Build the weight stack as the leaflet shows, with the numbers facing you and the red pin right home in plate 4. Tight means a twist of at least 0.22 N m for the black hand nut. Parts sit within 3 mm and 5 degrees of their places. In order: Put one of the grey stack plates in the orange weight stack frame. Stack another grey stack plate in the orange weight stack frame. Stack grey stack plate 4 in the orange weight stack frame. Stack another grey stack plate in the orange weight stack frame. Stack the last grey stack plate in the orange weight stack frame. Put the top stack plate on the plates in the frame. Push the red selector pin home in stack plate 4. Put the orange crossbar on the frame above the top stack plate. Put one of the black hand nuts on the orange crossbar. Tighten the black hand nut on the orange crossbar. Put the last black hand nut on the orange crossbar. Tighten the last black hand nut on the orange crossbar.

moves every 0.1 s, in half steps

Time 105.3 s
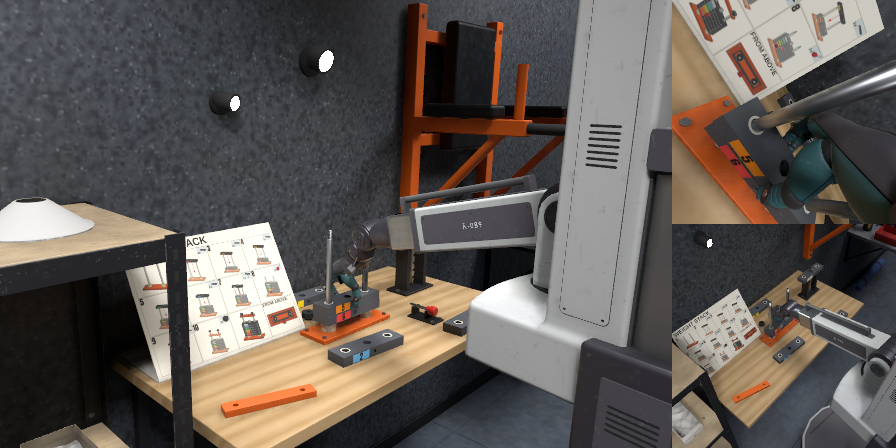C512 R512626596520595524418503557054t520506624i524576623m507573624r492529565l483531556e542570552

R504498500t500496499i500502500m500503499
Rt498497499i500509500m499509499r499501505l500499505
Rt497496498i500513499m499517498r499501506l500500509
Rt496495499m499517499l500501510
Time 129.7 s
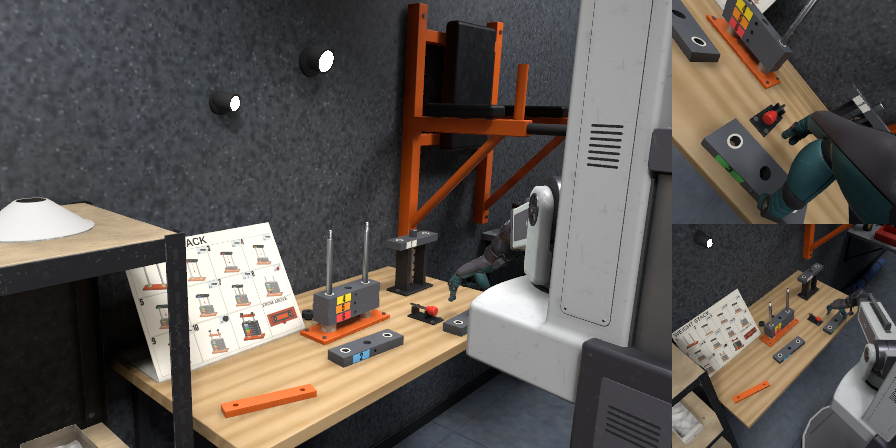C512 R598631605505600507417500555082t515499622i524596621m506596623r491531579l482532570e618572566

R506526498
hold
hold
hold
hold
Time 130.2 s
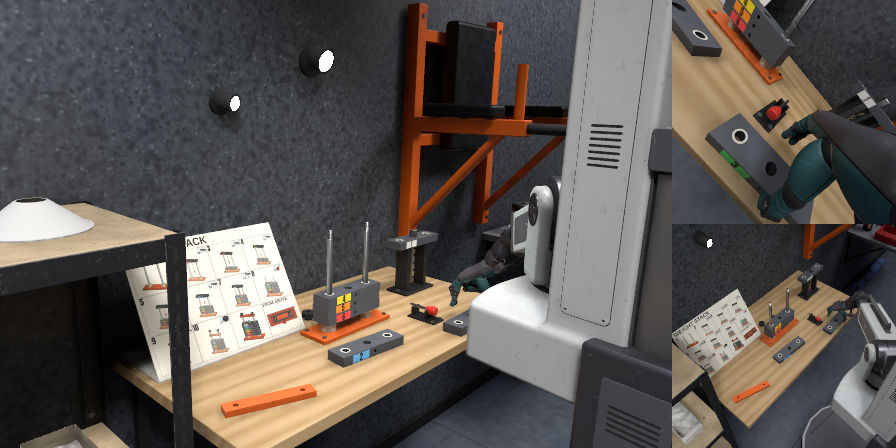C512 R598633604505600506417501556082t515499622i524596621m506596623r491531579l482532570e618575566

hold
R496512502
R496524502502500500500
R496534502
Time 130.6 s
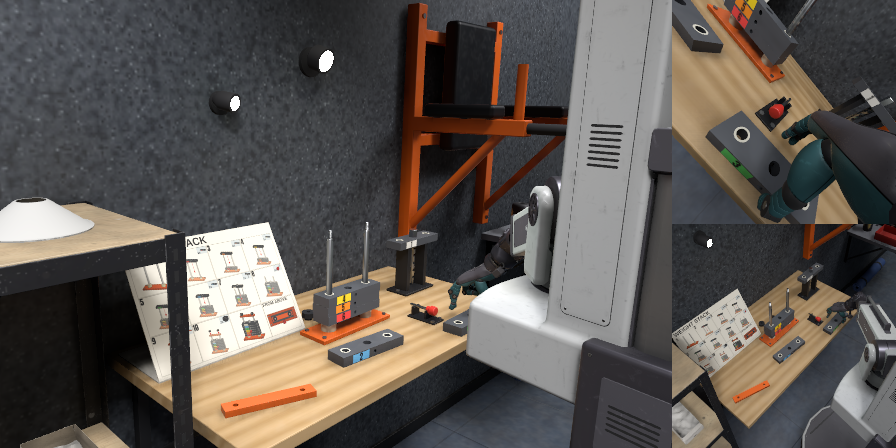C512 R598636605505600507417500556082t515499622i524596621m506596623r491531579l482532570e618577566

R498538500
R498530500
R500518500
hold
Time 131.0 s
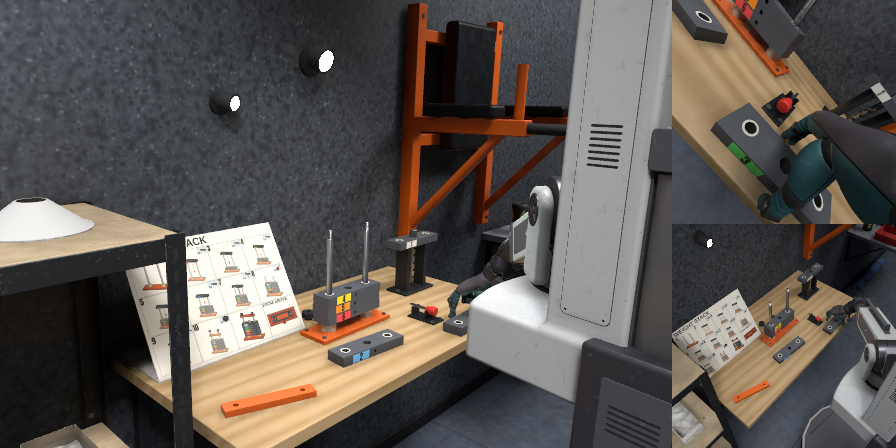C512 R598642605505600507417500556082t515499622i524596621m506596623r491531579l482532570e618582566

R498502502
hold
hold
R498500502t500501500i500498500m500498500
R496500504t500505500i500495501m500495500
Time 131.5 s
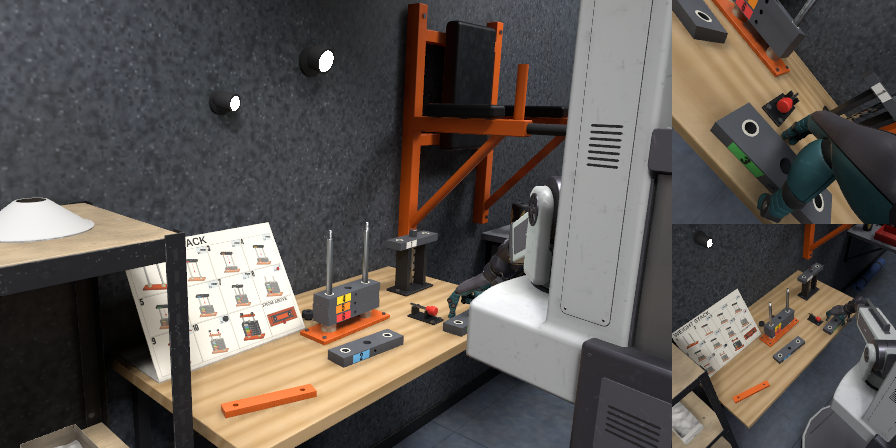C512 R598642605505600507417500556081t515499622i524595622m506595623r491531579l482532570e618582566

R494500504i500497501m500495500
R494500504t500504500i500497501m500495500
Rt500504500i500495501m500495500
Ri500496501m500495500
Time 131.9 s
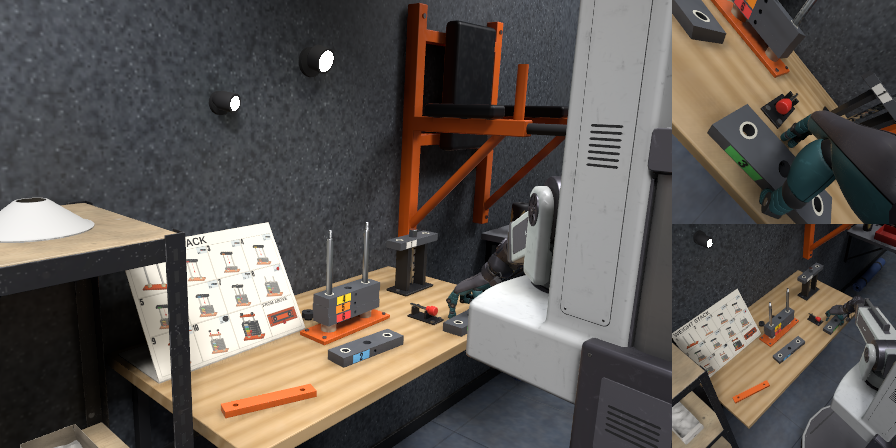C512 R597642605505600507417500556071t515504622i524591623m506589623r491531579l482532570e617582567

Rt500503500i500495500m500495500
Rt500498500m500495500
Ri500496500m500495500
Ri500495500m500495500
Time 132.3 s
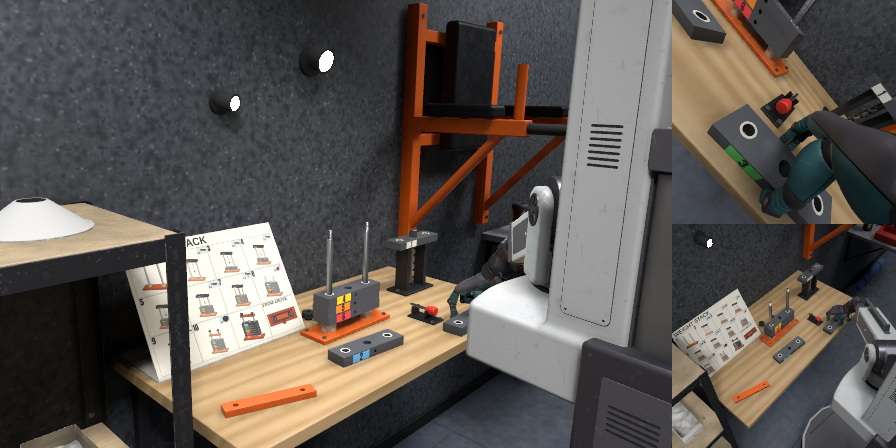C512 R597642605505600507417500556065t516504622i524585623m506583623r491531579l482532570e617582566

Ri500493500m500495500
Rm500495500
Ri500495500m500495500
Ri500495500m500495500
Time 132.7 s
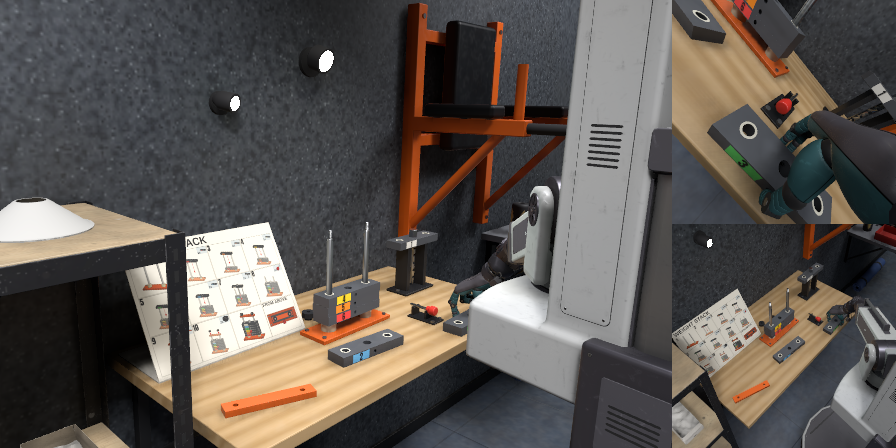C512 R597642605505600507417500556060t516503622i524578623m506577623r491531579l482532570e617582566

Ri500495500m500495500
Ri500495500m500495500
Ri500495500m500495500
Ri500501500m500495500
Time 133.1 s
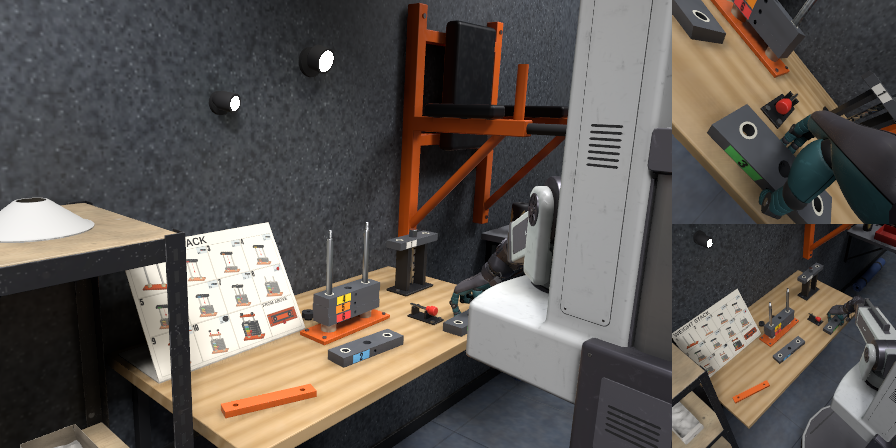C512 R597642605505600507417500556054t516503622i524574623m506571623r491531579l482532570e617582566

Rt499501500i500499500m500499500
Rt500509500i499495500m500496499r500500498l501500499
Rt501521498i499489498m500491496r500499496l501500497
Rt502532495i498483497m500485494l502499496
Rt501533494i498481496m499483493r500499496l502499496
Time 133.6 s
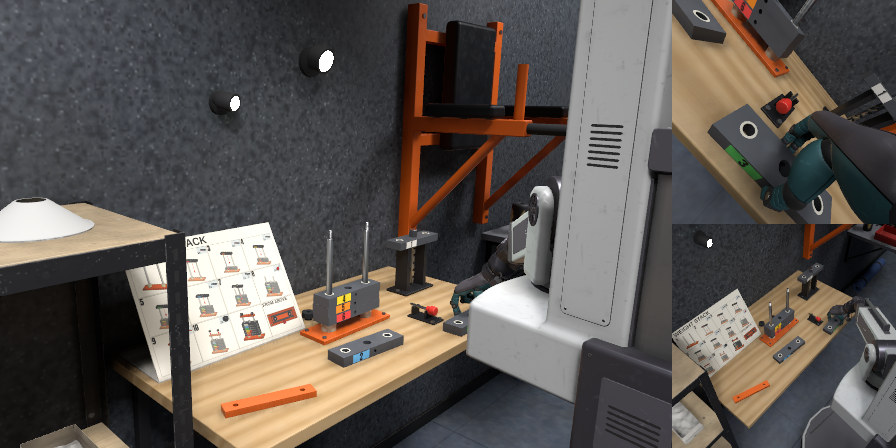C512 R597642605505600507417500556049t516508623i524574623m506570623r491531576l482532567e617582566

R498498502t501531493r500499496l502499496
R498494502r500499496l501499496
R498488502r500499496l501499496
R498482502r500499496l501499496
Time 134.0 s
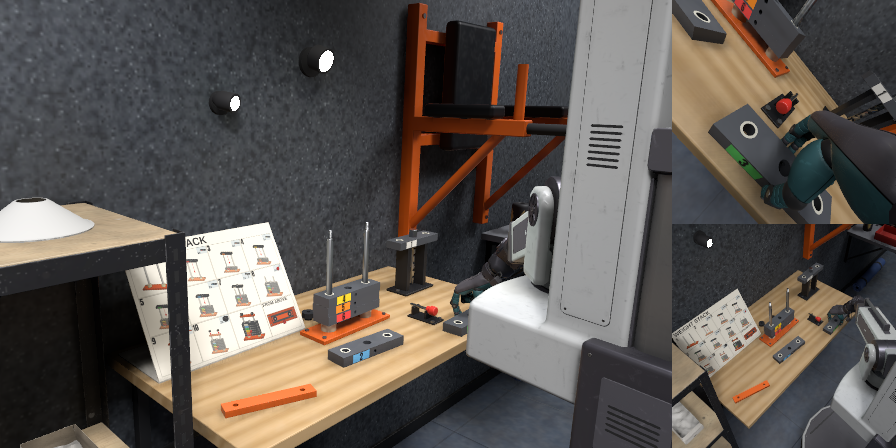C512 R597642605505600507417500556049t516509623i523574623m506570623r492530572l484530562e617582566

R498472502m500482493r500499496
R498464500t500530493r500499496l500500498
R498466500r500499496
R498460498
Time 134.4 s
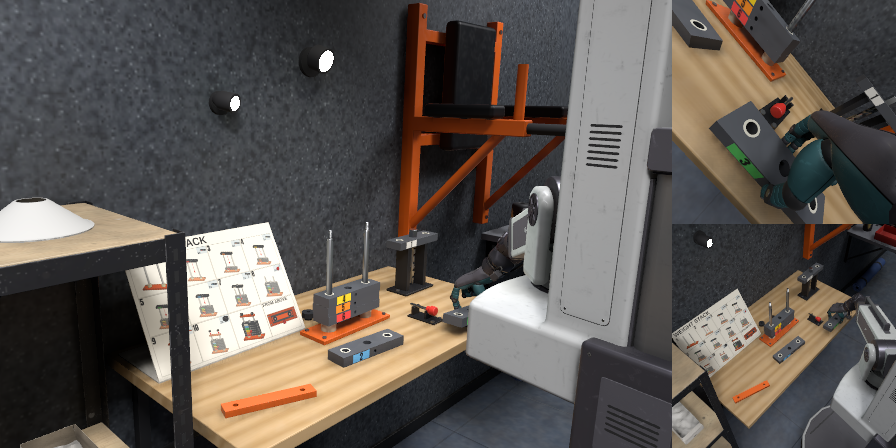C512 R597637605505600507417500556049t516509623i524574623m507571624r492528568l484530559e617578566

R498464500r500500496l500501499
R500474500t501531492i498481496m499482493
hold
hold
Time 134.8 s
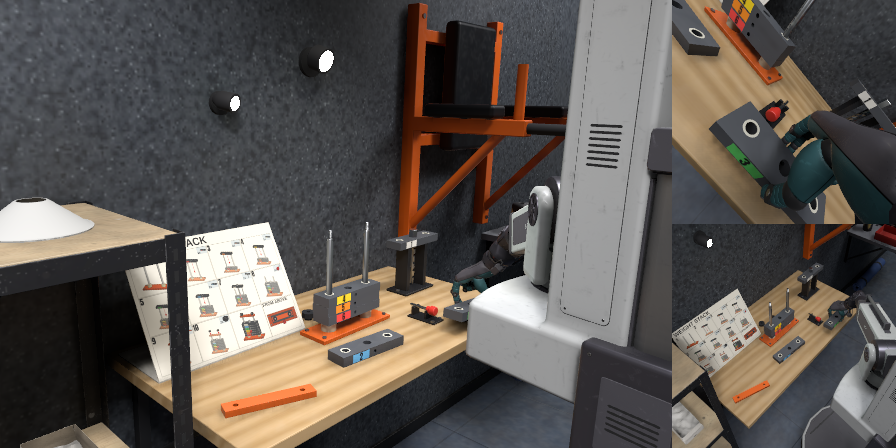C512 R597634606505600507417500556049t516509623i524574623m507571624r492528566l483531557e617575566

R498490498r500500497
hold
hold
hold
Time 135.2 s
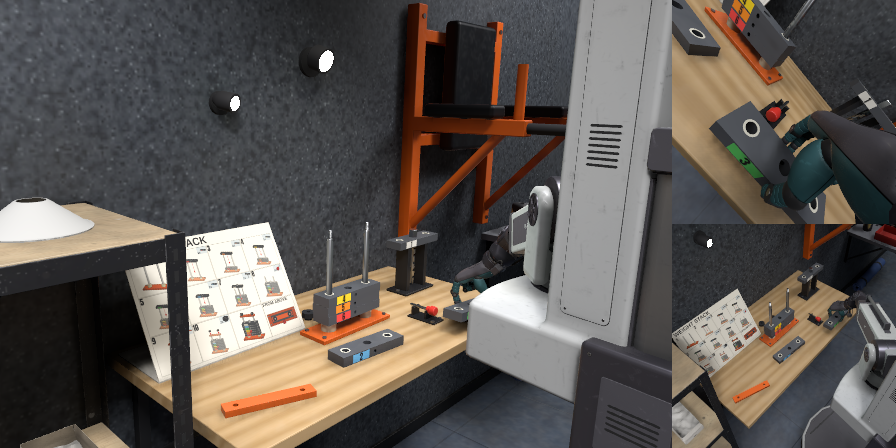C512 R597634605505600507417500556049t516510623i524575623m507572624r492528565l483531557e617575566

R498482500500498498500
R496474500500498496500
R492466500498500494500
R486460503498500492500
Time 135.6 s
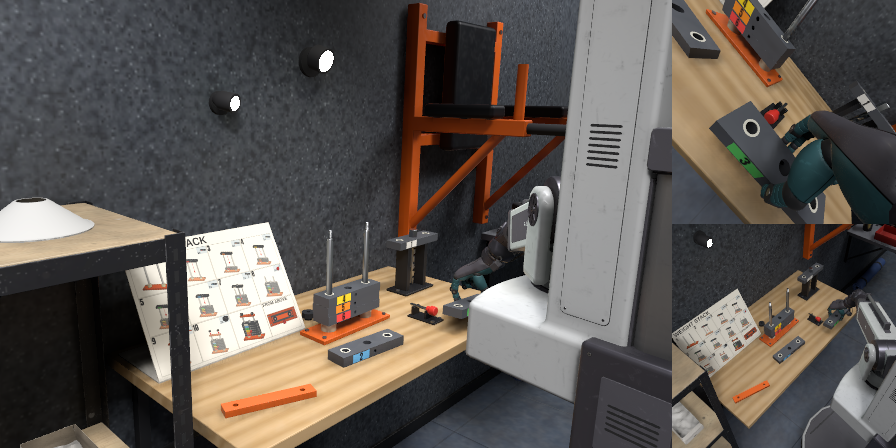C512 R596631605507600507417502555049t516510623i524575623m507572624r492528564l483531557e616572566

R476454505497498490500
R466448506497498488500
R458446506497498488500
R452448509497498488500
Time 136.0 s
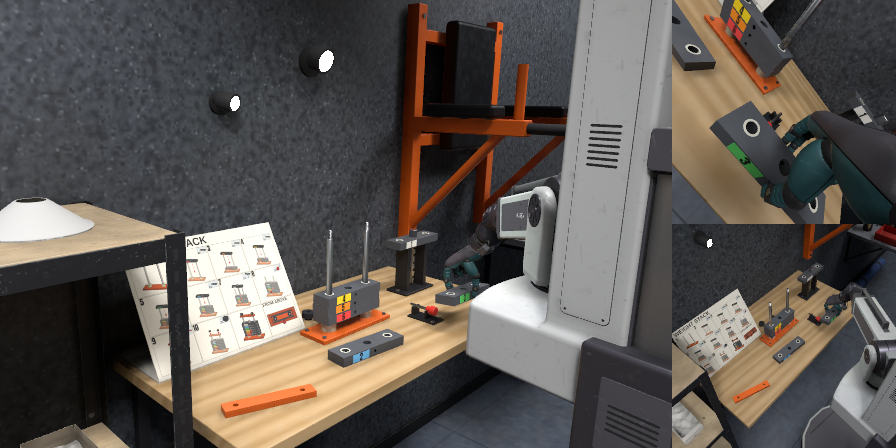C512 R590622607514599505416509554049t516510623i524575623m507572624r492528564l483531557e608564568

R448448509497496488500
R448448507497496488500
R448450505497498490500
R448450503500498492500
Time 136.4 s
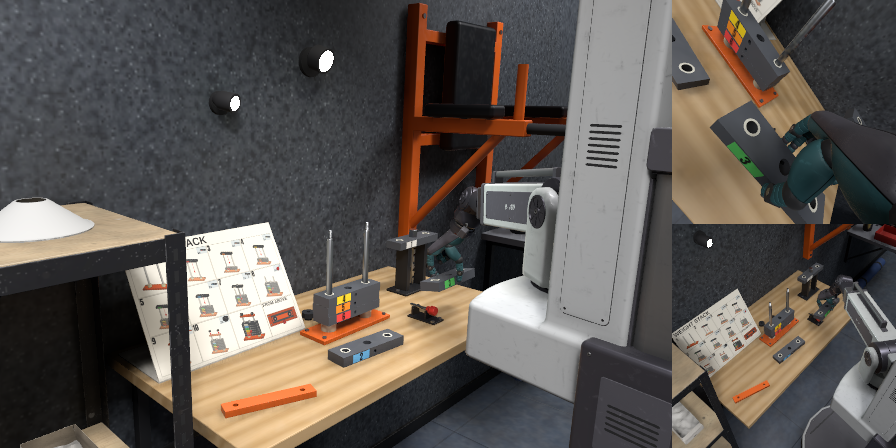C512 R579613608522597503416517552049t517510623i524576623m507572624r492528564l483531557e596556571

R452448501500500494500
R456444496500500496500
R458442494500500498500
R462440492500502498500
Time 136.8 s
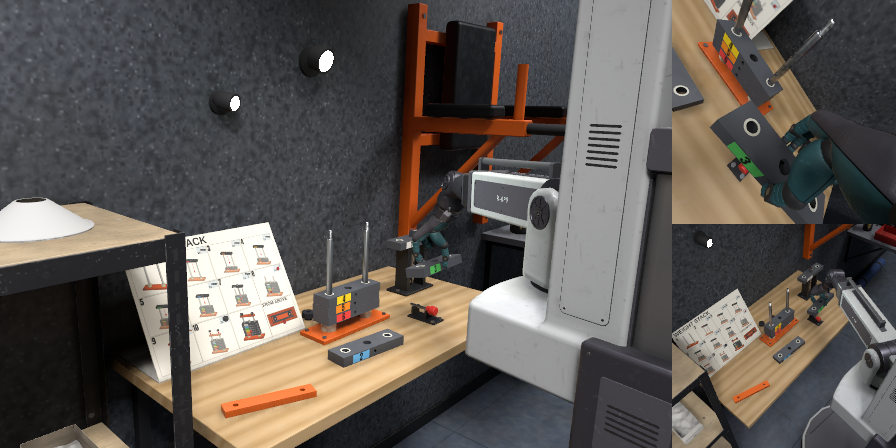C512 R570603608525597503417520552049t517510623i524576623m507572624r492528564l483531557e587547571

R463438490500504500500
R467438488500504500500
R467438486500504500500
R467438484500506500500
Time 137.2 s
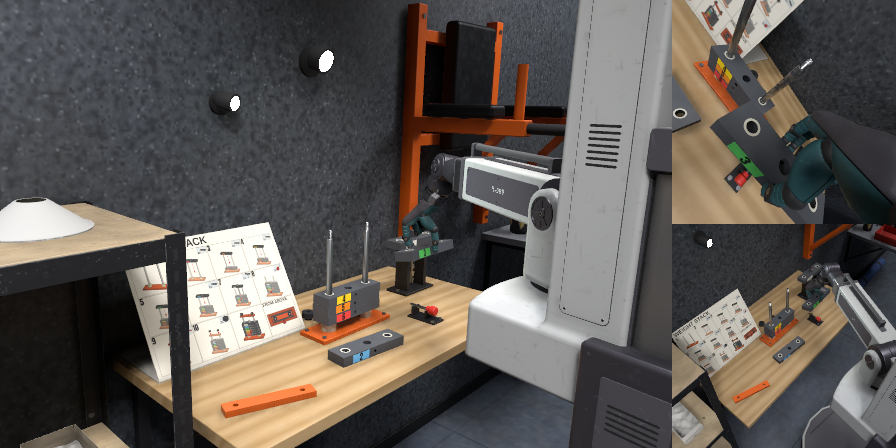C512 R562592605525597502419520554049t517510623i524576623m507572624r492528564l483531557e581538568

R467438484500506498500
R467438484500506498500
R465442482500506500500
R461444482500506500500
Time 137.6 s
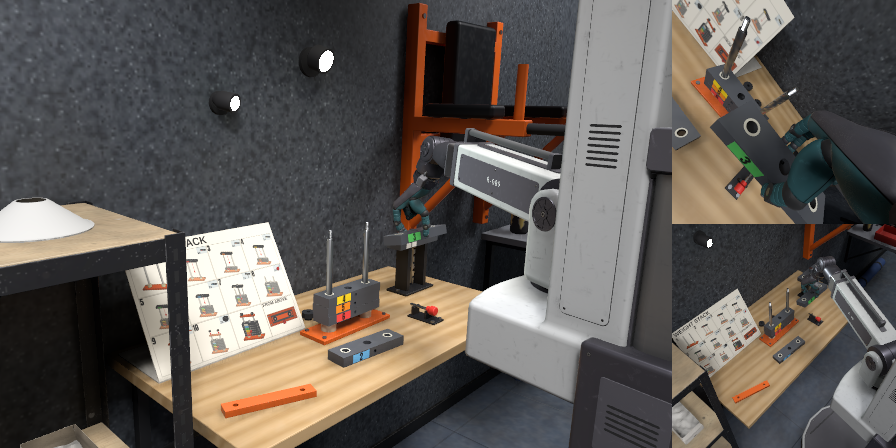C512 R555581602525597501421520558049t517510623i524576623m507572624r492528564l483531557e575529564

R455446484
R453450487498504500500
R451456489
R445458491
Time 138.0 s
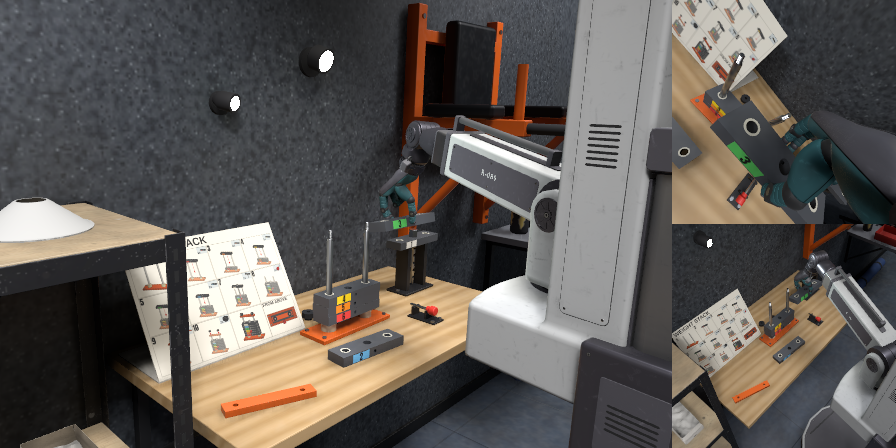C512 R545572598525597500423520560049t517510623i524576623m507573624r492528564l483531557e566522562

R443464491
R442468493
R440472495
R438474495500498500500
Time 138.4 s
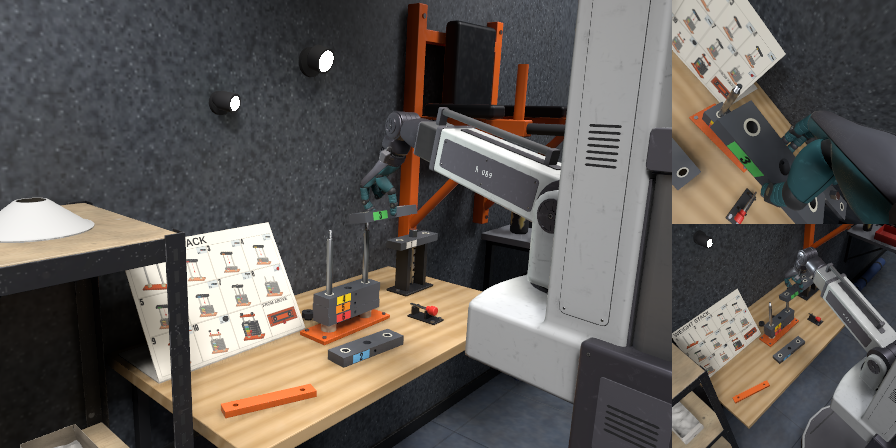C512 R532567597525597500423520560049t517510623i524576623m507573624r492528564l483531557e555518562

R438478497
R440484497500498500500
R442488499500496500500
R448492499
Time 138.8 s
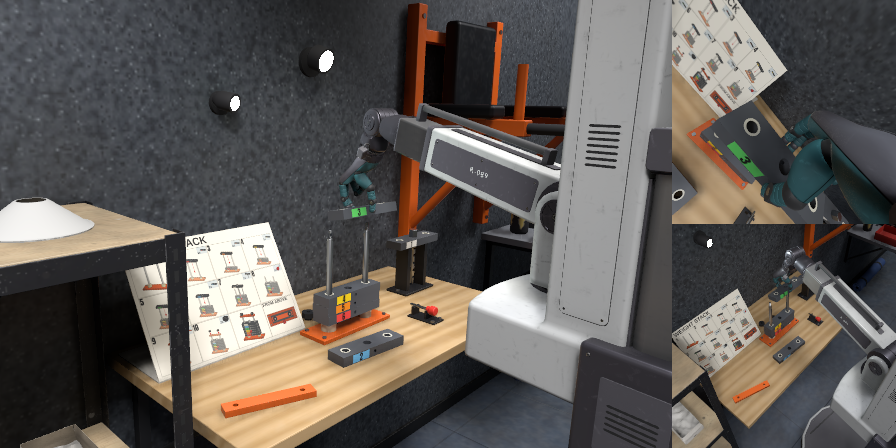C512 R519566596526597500422520559049t517510623i524576623m507573624r492528564l483531557e544516563

R458496500500498500500
R470498500500498500500
R484498501
R492498500
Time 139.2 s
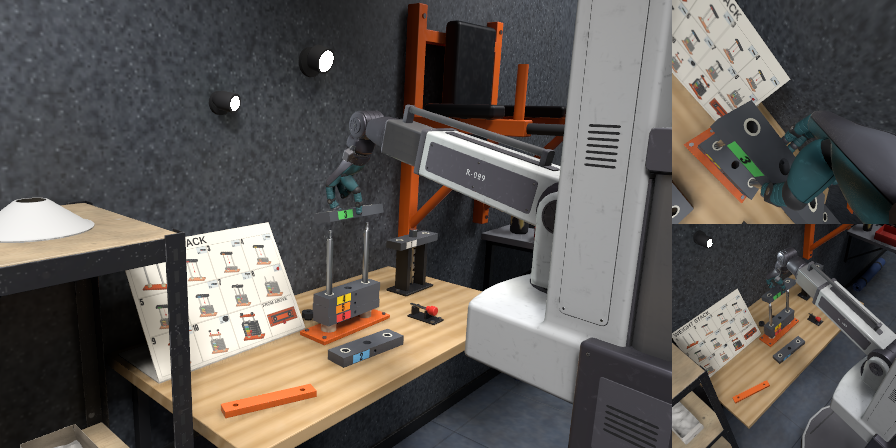C512 R512568596526597501421520558049t517511623i524576623m507573624r492528564l483531557e538518563

R496496500
R498494498
hold
R500490500
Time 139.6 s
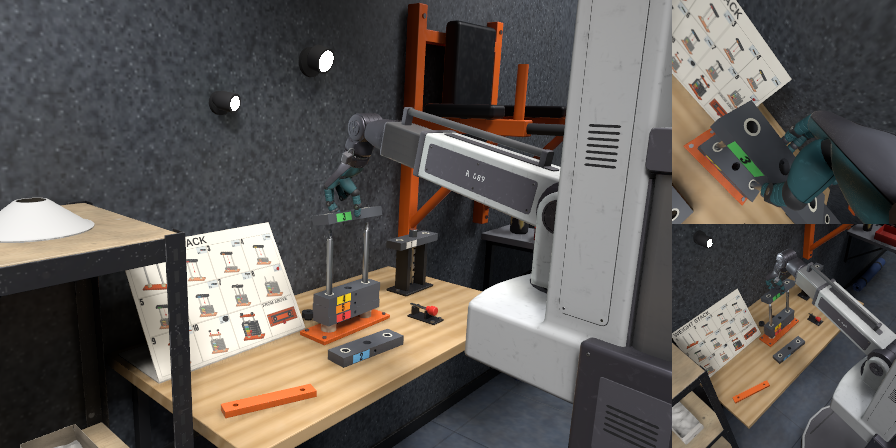C512 R511569596525597501421520558049t517511623i524576623m507573624r492528564l483531557e537519563

hold
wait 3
R502488500
R504486498
hold
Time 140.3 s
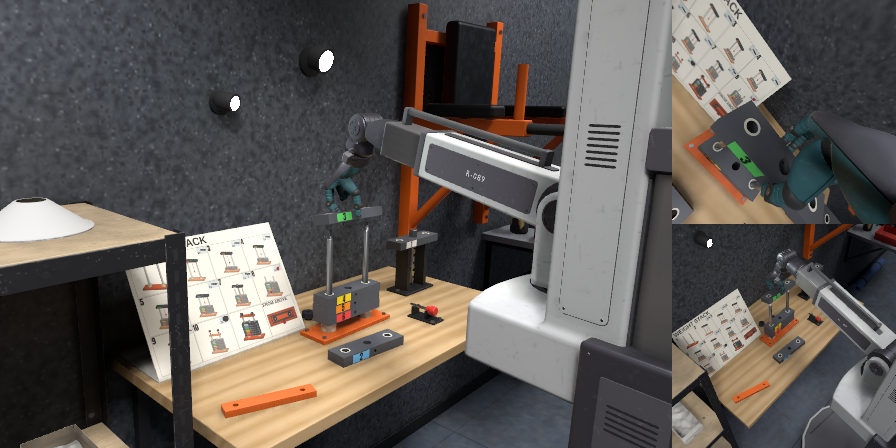C512 R512569596525597501421520558049t517510623i524576623m507573624r492528564l483531557e538519563

hold
hold
R500494500502498498500
R500498500504498500500
R502504498506498504500
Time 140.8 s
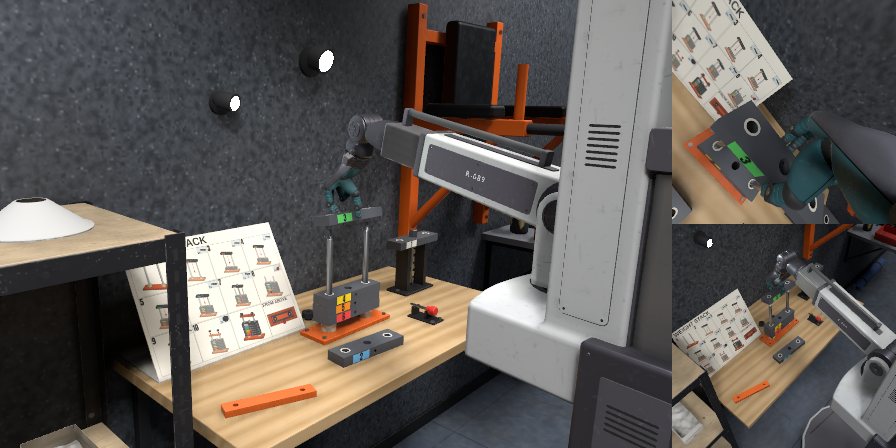C512 R511570596525597502420519557049t517511623i524576623m507573624r492528564l483531557e538520562

R504508496511498509500
R506510496513500513500
R506508496513500513500
R506506496513500511500
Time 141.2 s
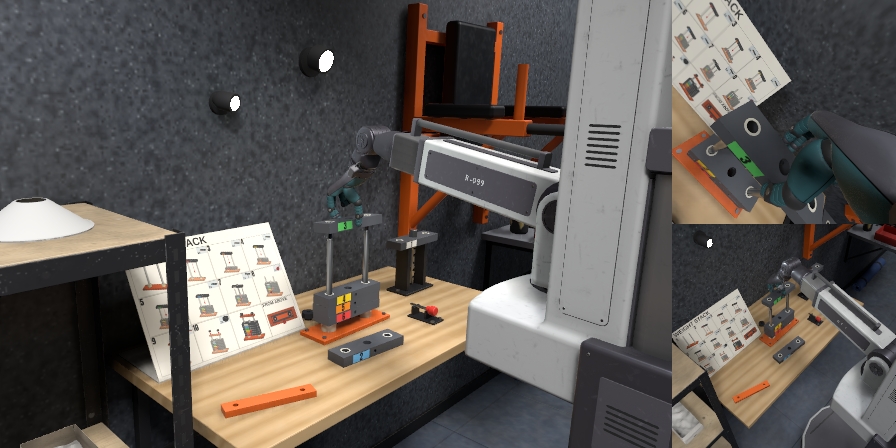C512 R512574596517598511419508558049t517510623i524576623m507573624r492528564l483531557e543526557

R504502498510500507500
R504496498506500506500
R502494498
hold
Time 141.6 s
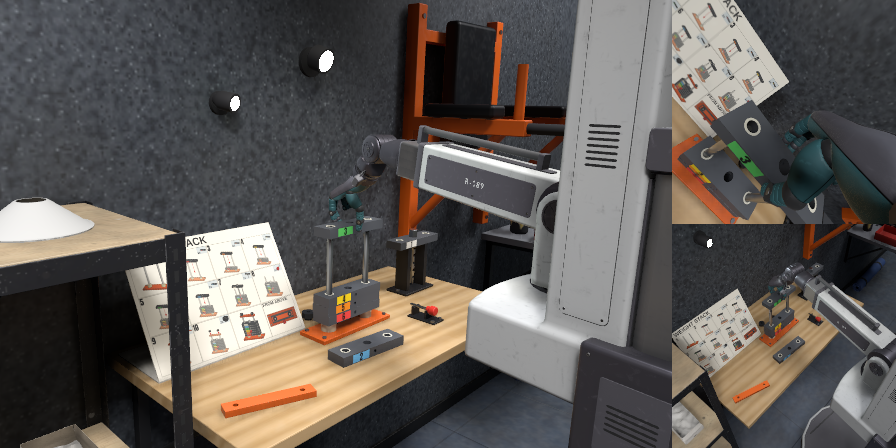C512 R512576595512598516419500558049t517510623i524576623m507572624r492528564l483531557e546529554

R500490500500500500500
hold
hold
R502488498
hold
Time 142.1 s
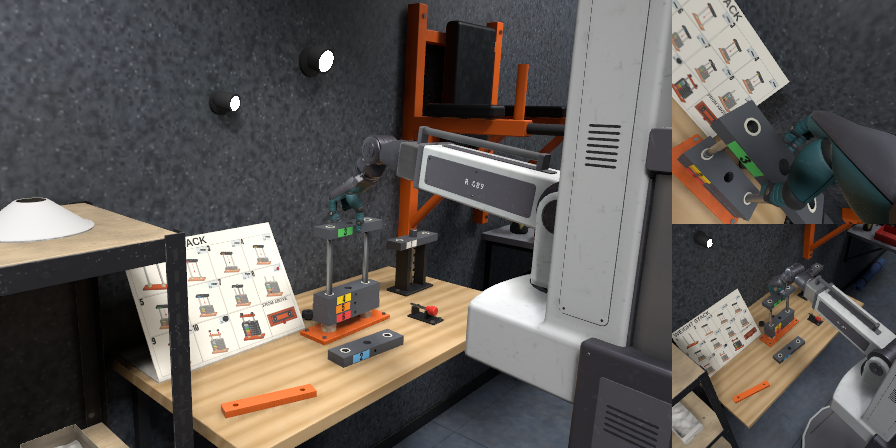C512 R512576595512598516419500558049t517510623i524576623m507572624r492528564l483531557e546529554

hold
R502492500
R502498500502498500500
R502500500
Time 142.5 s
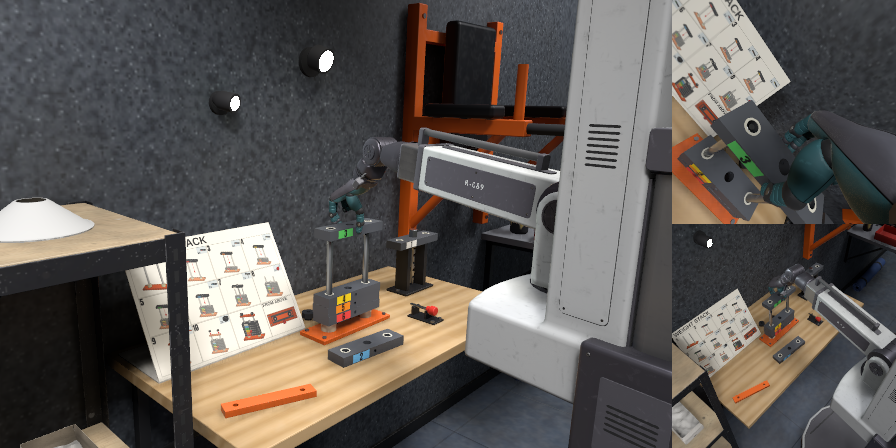C512 R512578595511598517418500558049t517510623i524576623m507572624r492528564l483531557e546530554

R502500500
R502498500
R502498498
hold
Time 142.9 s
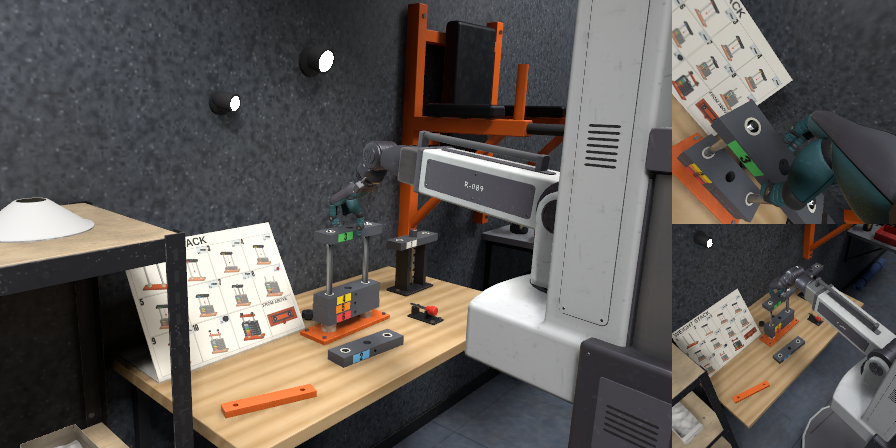C512 R512580595511598517418499558049t518510623i524576623m507573624r492528564l483531557e546532554

hold
hold
R502496498
R502506498
R502518498498500500500
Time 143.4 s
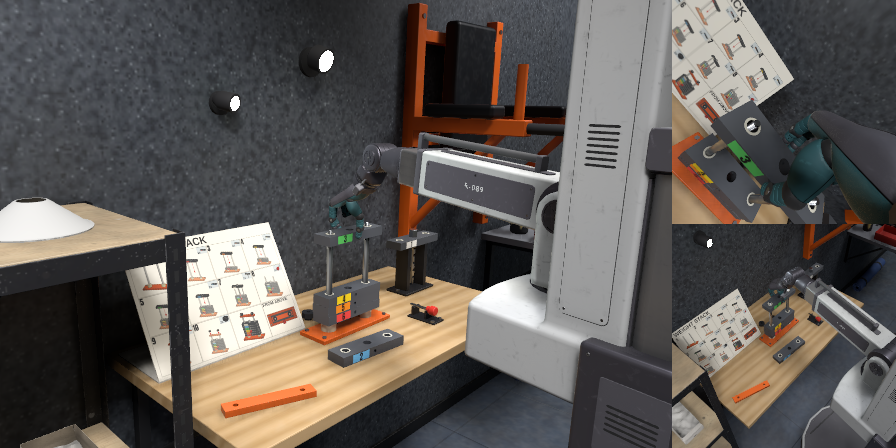C512 R512581595511598517418499558049t518510623i524576623m507573624r492528564l483531557e546534554

R502530498
R504540498498500500500
R504548498
R504552498
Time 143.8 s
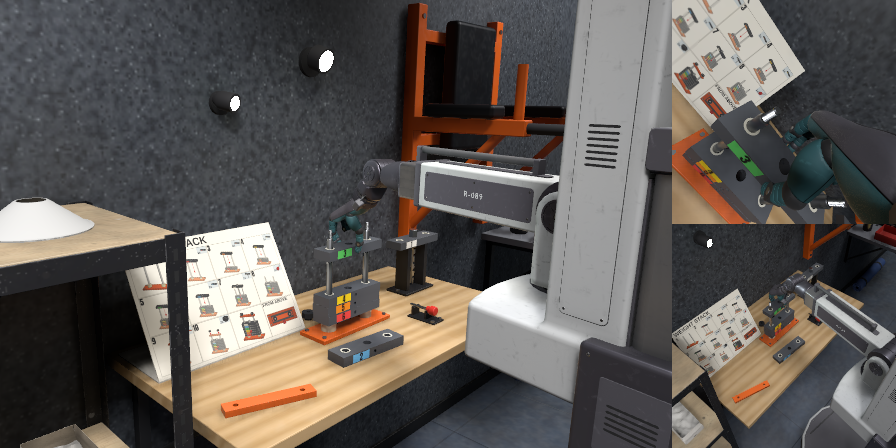C512 R512592595511598516418499558049t517511623i524576623m507573624r492528564l483531557e547542554

R502554498
R502554498
R502552498
R502542498
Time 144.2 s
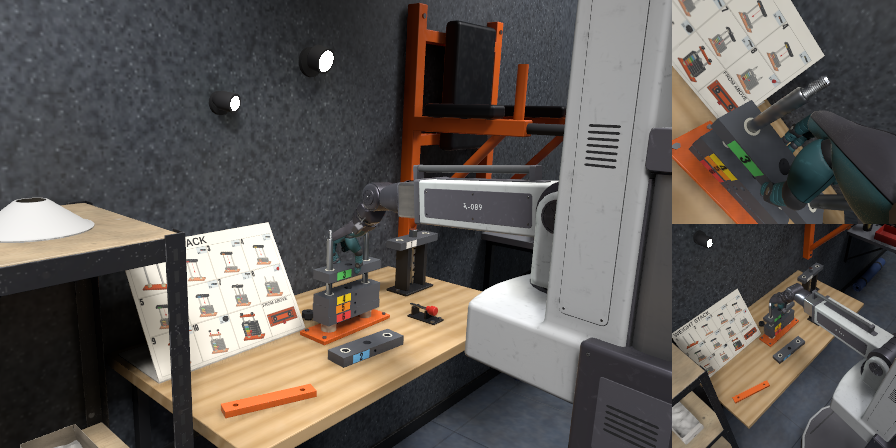C512 R512606595511598516418499558049t517511623i524576623m507573624r492528564l483531557e546553554

R502532498
R502518498
R502508498
R502504498
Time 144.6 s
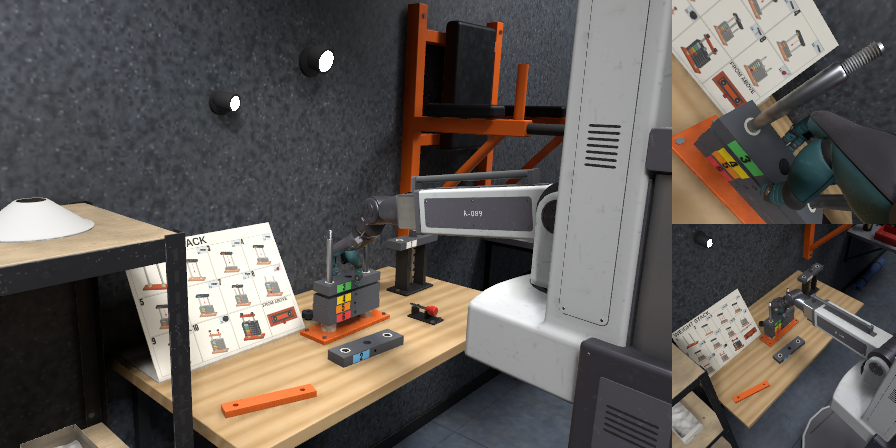C512 R512613595511598516418499558049t518511623i524576623m507573624r492528564l483531557e546559554

R502502498
R502498498
R502494498
hold
R502496500
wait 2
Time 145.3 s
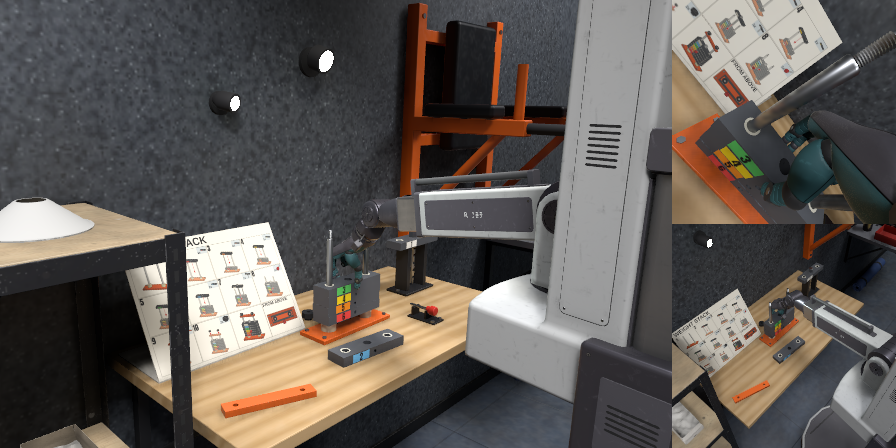C512 R512614595511598516418499558049t517511623i524576623m507573624r492528564l483531557e546560554

R502500500t500515499i499489499m499490497r500500499l501500500
R504500500500500500500t500499500i500499500m500499500r500500501l500500501
R504498498i500501500m500501500r499500500l500500501
R506496498r500500499l500500501
R506496498t500499500i499500500m500500499r500500499l500500499
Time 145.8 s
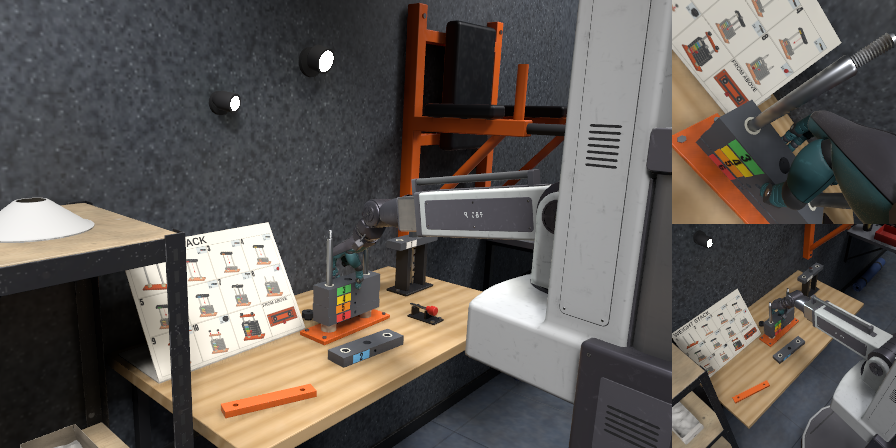C512 R513614595510598516418499558054t517509623i524580623m507577625r492528565l483531557e547560554

R506498498i500499500m500499499
Rt500495500i500503500m500502499r500500501l500500501
Rt499495499i500506499m499507498r500501506l500501505
Rt498494499i500509500m499513498l500499508
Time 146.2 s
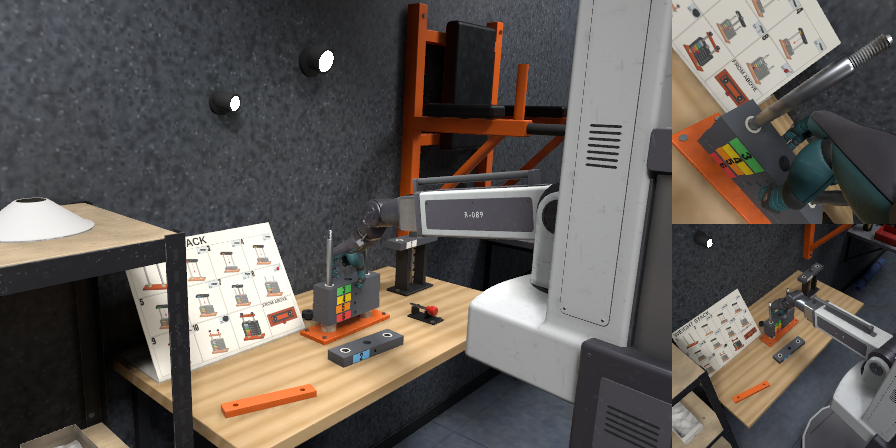C512 R513614595511598516418499558064t517505623i524585623m507582623r492529568l482531559e547560554

Rt498494499i500510499m499515498l500501507
Rt499492500i500509499m500512500r499502507l500501506
Rt499493500i500506499r499502506l500502505
R500502502t500497500
